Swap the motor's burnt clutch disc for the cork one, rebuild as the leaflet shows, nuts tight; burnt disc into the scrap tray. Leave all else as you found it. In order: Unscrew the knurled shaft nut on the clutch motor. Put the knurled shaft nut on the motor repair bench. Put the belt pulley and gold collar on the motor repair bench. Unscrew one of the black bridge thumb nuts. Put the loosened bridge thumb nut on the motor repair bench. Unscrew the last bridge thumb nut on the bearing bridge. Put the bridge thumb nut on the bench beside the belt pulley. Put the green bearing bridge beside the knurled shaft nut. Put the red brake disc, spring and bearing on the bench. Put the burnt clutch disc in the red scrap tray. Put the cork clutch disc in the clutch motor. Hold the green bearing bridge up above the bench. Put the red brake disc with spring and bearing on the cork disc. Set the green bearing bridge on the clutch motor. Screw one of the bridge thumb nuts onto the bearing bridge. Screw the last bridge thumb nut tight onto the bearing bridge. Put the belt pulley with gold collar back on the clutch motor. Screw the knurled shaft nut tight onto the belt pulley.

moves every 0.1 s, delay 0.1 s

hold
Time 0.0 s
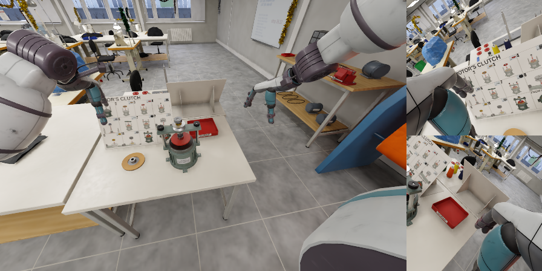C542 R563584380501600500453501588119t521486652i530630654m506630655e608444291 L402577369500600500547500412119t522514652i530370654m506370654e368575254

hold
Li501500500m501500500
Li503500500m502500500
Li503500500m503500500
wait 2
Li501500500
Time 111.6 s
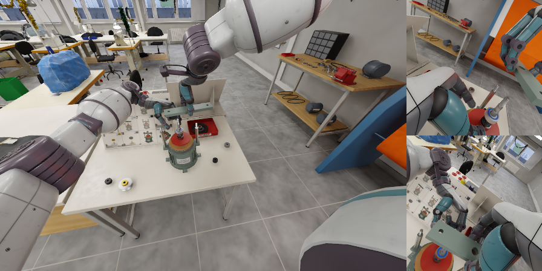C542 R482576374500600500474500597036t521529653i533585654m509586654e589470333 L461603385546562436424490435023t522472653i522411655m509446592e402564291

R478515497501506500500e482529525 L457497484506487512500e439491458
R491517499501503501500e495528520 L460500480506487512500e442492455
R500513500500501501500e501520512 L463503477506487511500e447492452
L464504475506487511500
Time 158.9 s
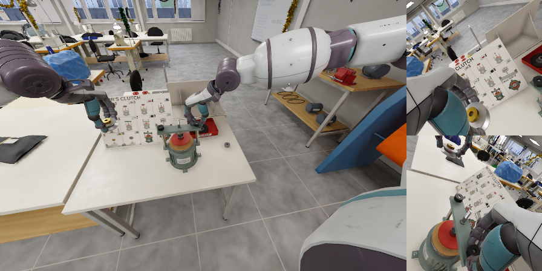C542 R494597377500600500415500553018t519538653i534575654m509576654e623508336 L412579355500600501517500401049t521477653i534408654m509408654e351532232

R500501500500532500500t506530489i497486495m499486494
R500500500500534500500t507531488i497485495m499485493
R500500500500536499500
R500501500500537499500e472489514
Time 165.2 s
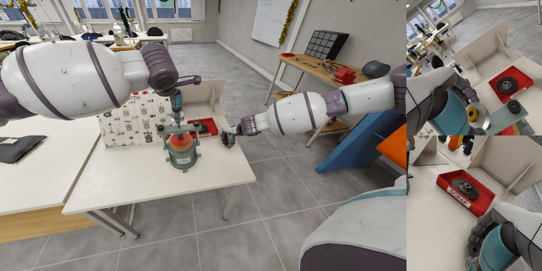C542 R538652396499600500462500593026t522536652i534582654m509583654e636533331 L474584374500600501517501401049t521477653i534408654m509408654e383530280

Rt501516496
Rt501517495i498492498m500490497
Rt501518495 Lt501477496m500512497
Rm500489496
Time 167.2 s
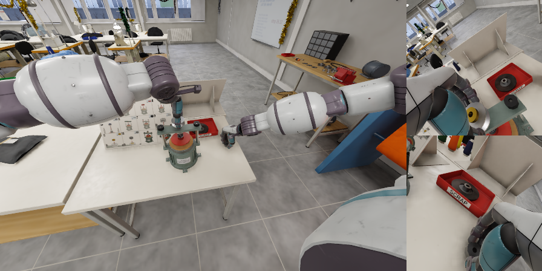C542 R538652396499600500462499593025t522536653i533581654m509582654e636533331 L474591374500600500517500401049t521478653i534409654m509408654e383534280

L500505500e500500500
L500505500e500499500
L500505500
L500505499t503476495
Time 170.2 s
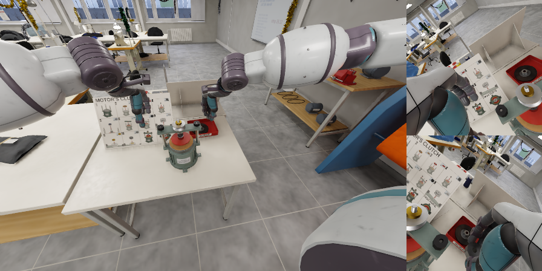C542 R506588384500600500463500593025t522536653i533581654m509582654e626506333 L437579362500600500517500401068t521486653i534398654m509398654e360529252

R457468484 L448499484e478501459
R455474484 L450501485
R457488484 L457502487
R462501486 L467502490
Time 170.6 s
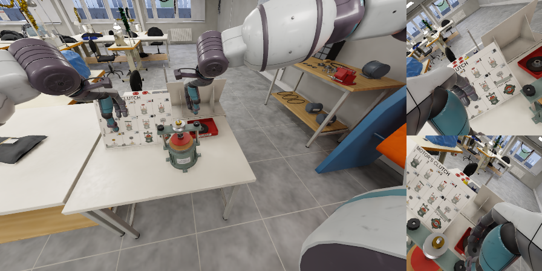C542 R490578379500600500463500593025t522536653i533581654m509582654e614496337 L418579357500600500517500402068t521486653i534398654m509398654e354531240

R471510489 L482501496
R482512493
R492508497 L501499501
R498503499
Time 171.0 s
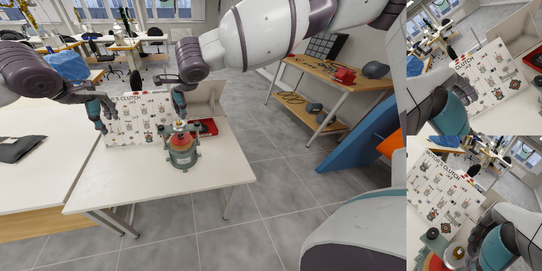C542 R478582374501600500463500593025t522536653i533581654m509582654e599491342 L412580355500600500517500402068t521486653i534398654m509398654e351532233

L501499499
hold
hold
hold
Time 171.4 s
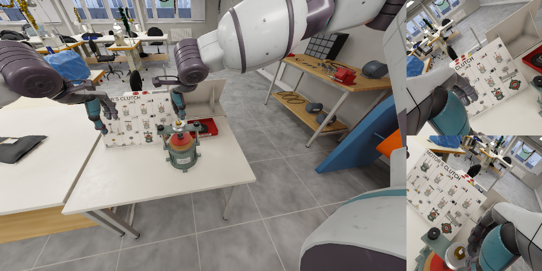C542 R478582374500600500463500593025t522536653i533581654m509582654e599491342 L412579355500600500518500402068t521486653i534398654m509398654e351532233

R500500500
R498500499
R496500498
R495499497
R495499497
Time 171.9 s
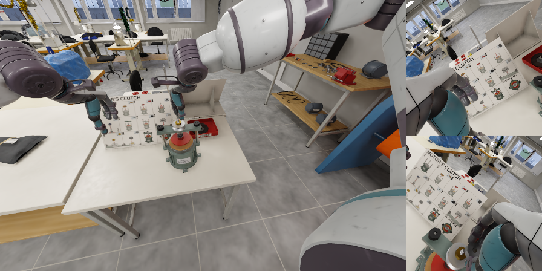C542 R477582374500600500463500593025t522536653i533581654m509582654e597490343 L412579355500600500518500402068t521486653i534398654m509398654e351532233

R495500498
R495500498
R495500498
R496500498e497502502
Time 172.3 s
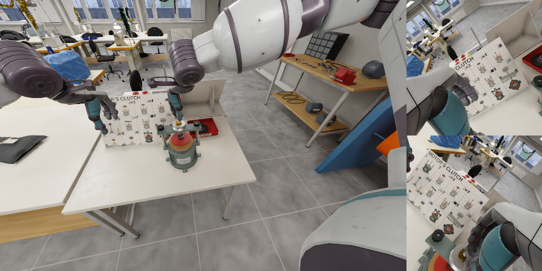C542 R475582373500600500463500593025t522536653i533581654m509582654e595490343 L412579355500600500518500402068t521486653i534398654m509398654e351532233

R498502499
R500504500
R500505500
R500505500
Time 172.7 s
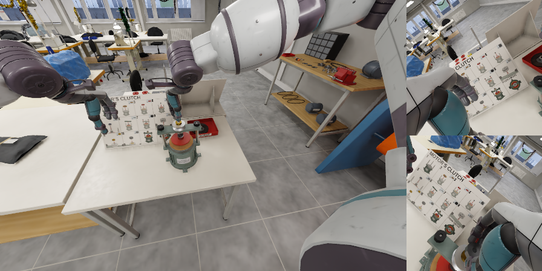C542 R474583372500600500463500593025t522536653i533581654m509582654e594490344 L412579355500600500518500402068t521486653i534398654m509398654e351532233

R500505499
R500504499
hold
hold
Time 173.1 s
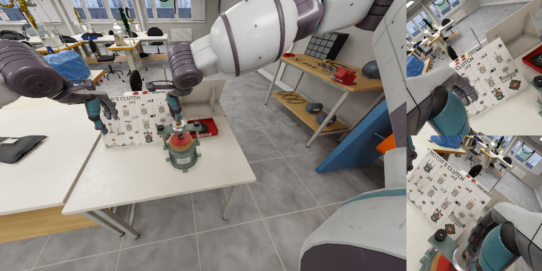C542 R474584372500600500463500593025t522536653i533581654m509582654e594491344 L412579355500600500518500402068t521486653i534398654m509398654e351532233

R500506503t501515496i499493498m499490496
R500507505t500505499i500497499m500497499
R501507505t500501500i500501500m500501500
R501507504t500501500
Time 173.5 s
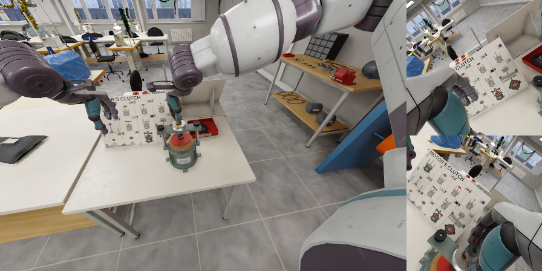C542 R474585374500600500463500593027t522533653i534581654m509582654e594492345 L412579355500600500518500402068t521486653i534398654m509398654e351532233

Rt500501500i500502501m500502501
Rt500500499i500502500m500501500
Rt500499499i500503500m500503500
Rt500495499i500507500m500506500
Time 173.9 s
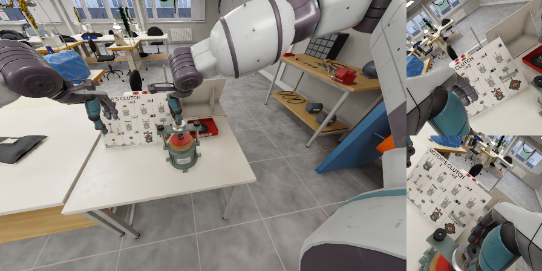C542 R474586374500600500463500593031t522532653i534583655m509584654e594492344 L412579355500600500518500402068t521486653i534398654m509398654e351532233

Rt499493500
Rt499495500
R498500502t500498501
R486500509
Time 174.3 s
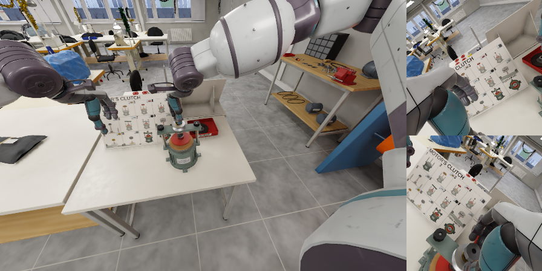C542 R474586374500600500463500593043t521526653i534589655m509589655e594492345 L412579355500600500518500402068t521486653i534398654m509398654e351532233

R475501516
R476501521
R485502525t500509499
R502501525t497511499e503506502
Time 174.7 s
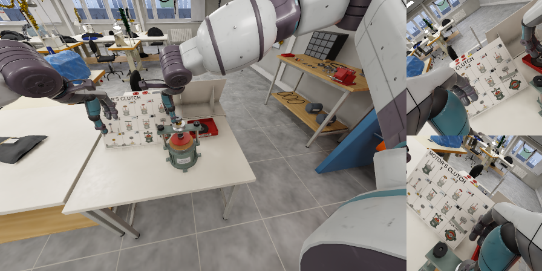C542 R466587382501600500463501593048t525521654i534590655m509589655e585491348 L412579355500600500518500402068t521486653i534398654m509398654e351532233

R516501520t496510499e517508499
R527500508t494506499
R530501494t494501499
R523500483t494496500
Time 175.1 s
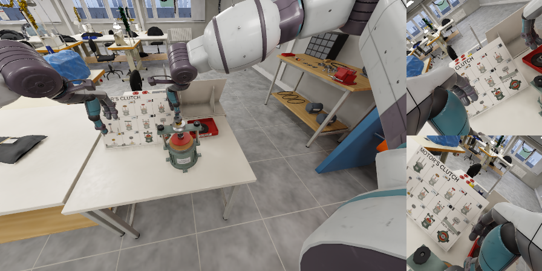C542 R472586386500600500463500593034t523535652i534590655m509590655e589493346 L412579355500600500518500402068t521486653i534398654m509398654e351532232

R513501477t497492501
R497502479t499490501
R484501485t502492501
R475501494t504495501
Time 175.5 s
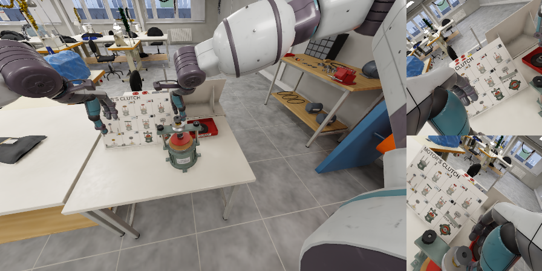C542 R474587378500600500463500593045t514524652i534590655m509590655e593492345 L412579355500600500518500402068t521486653i534398654m509398654e350532233

R472501502t508500501
R477501513t510507501e478501507
R486500522t508514500e488505506
R501501524t503516499
